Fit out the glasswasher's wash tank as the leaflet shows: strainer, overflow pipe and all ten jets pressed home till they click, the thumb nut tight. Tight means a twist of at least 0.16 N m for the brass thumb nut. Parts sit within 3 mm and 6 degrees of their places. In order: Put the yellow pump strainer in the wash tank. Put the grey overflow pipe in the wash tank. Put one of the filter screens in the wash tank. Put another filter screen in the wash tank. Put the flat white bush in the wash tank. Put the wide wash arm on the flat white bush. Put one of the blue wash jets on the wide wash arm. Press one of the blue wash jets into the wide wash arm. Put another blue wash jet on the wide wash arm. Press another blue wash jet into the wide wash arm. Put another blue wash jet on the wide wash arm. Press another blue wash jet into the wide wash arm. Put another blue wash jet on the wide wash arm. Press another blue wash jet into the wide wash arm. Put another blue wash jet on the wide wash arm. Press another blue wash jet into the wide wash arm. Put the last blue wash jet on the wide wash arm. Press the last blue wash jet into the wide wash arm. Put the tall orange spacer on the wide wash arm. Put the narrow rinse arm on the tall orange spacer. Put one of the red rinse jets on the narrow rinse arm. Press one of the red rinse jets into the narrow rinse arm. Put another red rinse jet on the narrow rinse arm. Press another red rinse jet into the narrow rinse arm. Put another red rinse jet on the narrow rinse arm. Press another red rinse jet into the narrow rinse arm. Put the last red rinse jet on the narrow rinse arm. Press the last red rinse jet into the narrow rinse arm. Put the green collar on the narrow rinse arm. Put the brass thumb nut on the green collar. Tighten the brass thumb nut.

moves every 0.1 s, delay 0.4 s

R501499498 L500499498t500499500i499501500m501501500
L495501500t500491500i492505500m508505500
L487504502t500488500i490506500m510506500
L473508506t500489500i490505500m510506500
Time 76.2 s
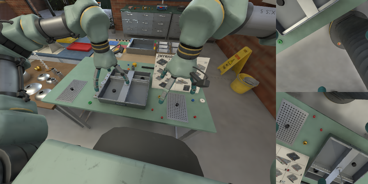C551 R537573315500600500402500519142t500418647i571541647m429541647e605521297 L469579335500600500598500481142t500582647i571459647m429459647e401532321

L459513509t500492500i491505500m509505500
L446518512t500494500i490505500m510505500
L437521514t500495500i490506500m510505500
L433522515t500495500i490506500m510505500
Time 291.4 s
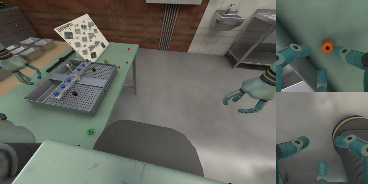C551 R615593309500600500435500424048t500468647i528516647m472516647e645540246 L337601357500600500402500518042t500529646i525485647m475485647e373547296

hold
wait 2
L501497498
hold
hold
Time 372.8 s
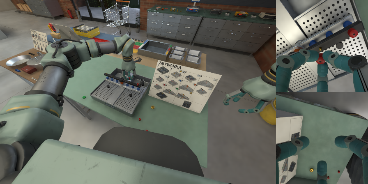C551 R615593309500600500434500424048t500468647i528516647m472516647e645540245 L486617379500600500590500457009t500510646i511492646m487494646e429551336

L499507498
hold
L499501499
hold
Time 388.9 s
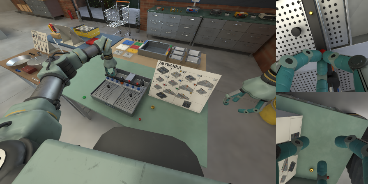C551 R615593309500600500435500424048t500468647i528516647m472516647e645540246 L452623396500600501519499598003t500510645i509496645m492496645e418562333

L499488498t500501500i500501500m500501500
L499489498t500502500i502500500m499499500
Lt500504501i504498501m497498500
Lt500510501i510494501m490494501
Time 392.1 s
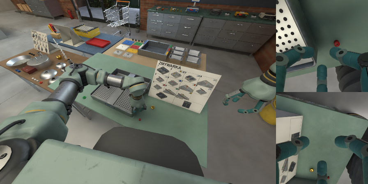C551 R615594309500600500434500424048t500468647i528516647m472516647e645540245 L502643324500600500595501469030t500523646i520489646m480489647e433575334

hold
hold
hold
L499499499
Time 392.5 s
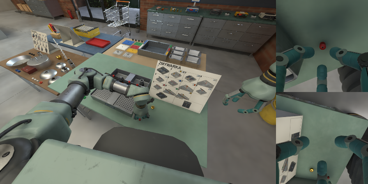C551 R614594309500600500435500424048t500468647i528516647m472516647e645540245 L506649319499600500590501457030t500523646i520489646m480489647e439579334

hold
L498502499
L496506498
L495514498
L495521498499500499500
L496525498
L497524499e497520493
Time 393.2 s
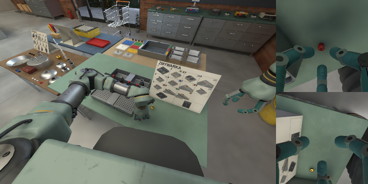C551 R614594309500600500435500424048t500468647i528516647m472516647e645540245 L506650319500600500590500456030t500523646i520489646m480489647e439579334

L498520499
L498515499
L499510499t500496500i496502500m504502500
L499506500
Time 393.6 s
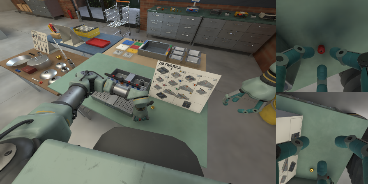C551 R615594309500600500435500424048t500468647i528516647m472516647e645540245 L505657318500600499590500456030t500523646i520489646m480489647e438584332

L499503500t500496500i496502500m504502500
Lt500496500i496502500m504503500
Lt500496500i496502500m504503500
Lt500496500i496502500m504502500
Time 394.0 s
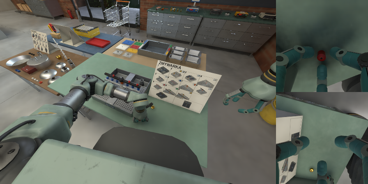C551 R615593309500600500434500424048t500468647i528516647m472516647e645540245 L505661318500600499590499457027t500521646i519490647m482489647e437587331

Lt500496500i496502500m504502500
Lt500496500i496502500m504502500
Lt500501500i499500500m501500500
L499501499t500496498i494504497m506503497
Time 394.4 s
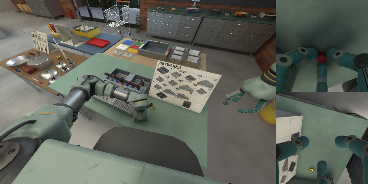C551 R615593309500600500435500424048t500468647i528516647m472516647e645540246 L505661318500600499590499456016t500516646i514492646m486492647e437587331

Lt500492495i489507493m512507493
Lt500488494i486508491m515508491
Lm513508492
L499495499t500490495
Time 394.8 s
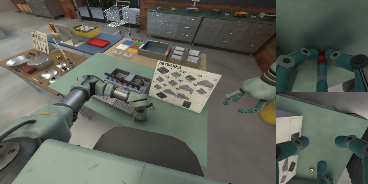C551 R615593309500600500435500424048t500468647i528516647m472516647e645540246 L505661319500600500590500456013t500515647i513493647m488493647e437587331

L498486500500499500500
L495472503500497500500
L491457509501493500500
L484448517500489500500
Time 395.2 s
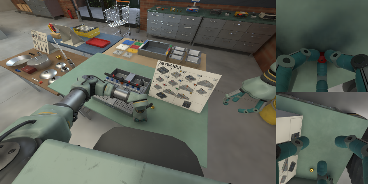C551 R615593309500600500435500424048t500468647i528516647m472516647e645540246 L505661318500600499590500456010t500513646i511494646m490494646e437587331

L477444526500484500500
L469448535500478500500
L462457544500472500500
L457467550500468500500
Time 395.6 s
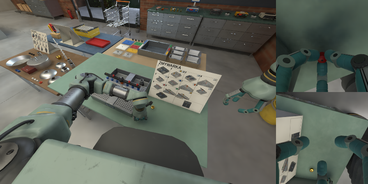C551 R614593309500600500435500424048t500468647i528516647m472516647e644540245 L504654320500600500592500460010t500513646i511494646m490494646e435581333

L454473554499465500500
L453475556500465500500
L452476556500464500500
L452477556500465500500
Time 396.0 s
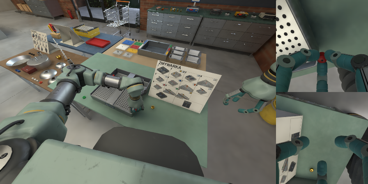C551 R614593309500600500435500424048t500468647i528516647m472516647e645540245 L493638333500600500599500486010t500513646i511494646m490494646e423571333

L452477556500464500500
L452477556500465500500
L452477556500464500500
L452476556500465500500
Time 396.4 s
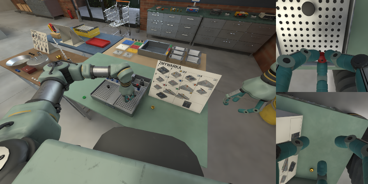C551 R615593309500600500435500424048t500468647i528516647m472516647e645540245 L481631348501600500598499518010t500513646i511494646m490494646e412566329

L452476556501465500500e498491500
L452477556501465501500
L452478557501464501500
L453482556500464501500
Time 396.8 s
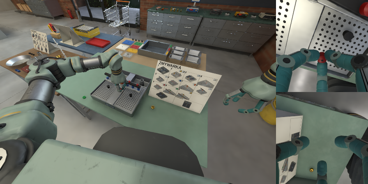C551 R615593309500600500434500424048t500468647i528516647m472516647e645540245 L467625365501600499585500553010t500513646i511494646m490494646e407562327

L454487554500465500500
L458491549501469500500
L463494543501473500500
L471496534501478501500
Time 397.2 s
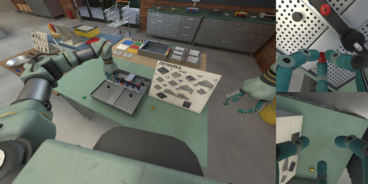C551 R615594309500600500435500424048t500468647i528516647m472516647e645540245 L453619382501600500560500580010t500513646i511494646m490494646e408559328

L478497525501484501500
L486498515501489501500
L492498507
L496499502
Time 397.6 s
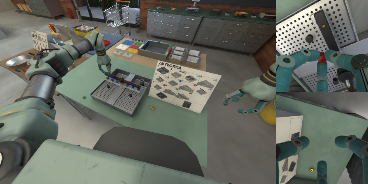C551 R615594309500600500435500424048t500468647i528516647m472516647e645540245 L440616397501600499530500595010t500513646i511494646m490494646e416557331

Li488508493
hold
hold
hold
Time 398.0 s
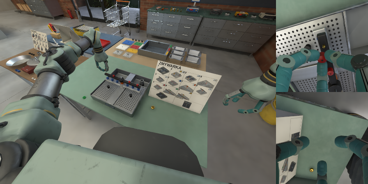C551 R615594309500600500435500424048t500468647i528516647m472516647e645540245 L436616403501600500518500598010t500513646i511494646m490494646e420556333

hold
hold
L501498497
hold
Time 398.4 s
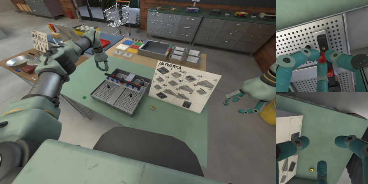C551 R615594309500600500434500424048t500468647i528516647m472516647e645540245 L436616403500600500518500598010t500513646i511494646m490494646e420556333

hold
hold
L499499497
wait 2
L500505498
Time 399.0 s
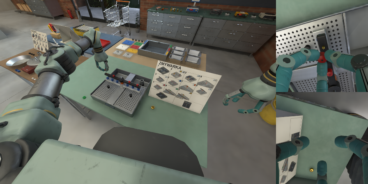C551 R615594309500600500435500424048t500468647i528516647m472516647e645540245 L436616403500600500518500598010t500513646i511494646m490494646e420556333

L501510499
L502517500
L502519500
L501517499
L500514498
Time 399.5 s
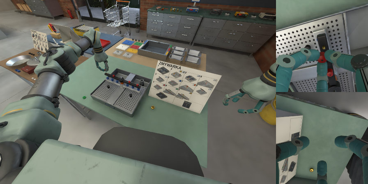C551 R615594309500600500435500424048t500468647i528516647m472516647e645540245 L436617403500600500518500598010t500513646i511494646m490494646e420557333

L499510498
L499507498
hold
hold
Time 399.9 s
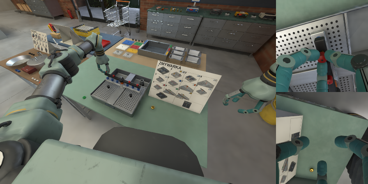C551 R615594309500600500435500424048t500468647i528516647m472516647e645540245 L436623403500600500518500598010t500513646i511494646m490494646e422560333

hold
hold
L499498495
L498497493t500492496i490506494m509506494
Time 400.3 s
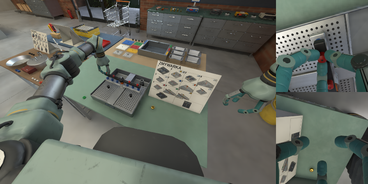C551 R615594309500600500435500424048t500468647i528516647m472516647e645540245 L436625403500600500518500598010t500513646i511494646m490494646e422561334

L497497492t500497499i497502499m503502499
Lt500501500i501500500m499500500
Lt500502500i502499500m498499500
Lt500503500i503498500m497498500
Lt500503500
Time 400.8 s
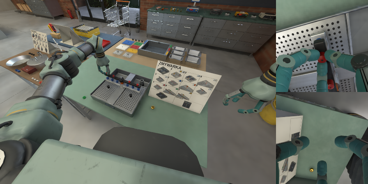C551 R615594309500600500435500424048t500468647i528516647m472516647e645540245 L436625402500600500518500598010t500514646i512494646m489494646e420561333

Li502499500m498499500
Li502499500m497498500
L499498498t500501500
L499494498i501499500
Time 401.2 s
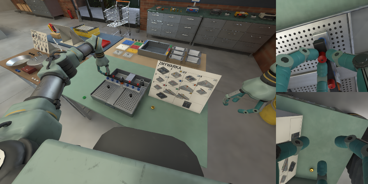C551 R615594309500600500435500424048t500468647i528516647m472516647e645540245 L436625402500600500518500598018t500517646i515492646m486492646e419561333

L499491499t500497501i497501501m503502501
L500488499t500496500
L500489499t500496500i496502500m504502500
Lt500495500i495503500m505503500
